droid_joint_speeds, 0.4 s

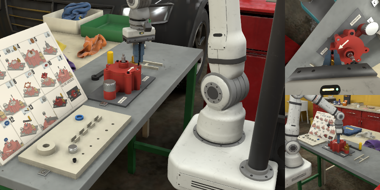R joints 24 5 122 0 54 -163, 416 -157 94, 0 0 -100, 65 76 0, 8. Torso joints 441. Camera -94 989 558, 35 -83 -44, -92 -40 1

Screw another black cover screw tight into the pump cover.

[0.00, 0.03, 0.03, 0.00, -0.07, 0.00, 1.00, 0.000]
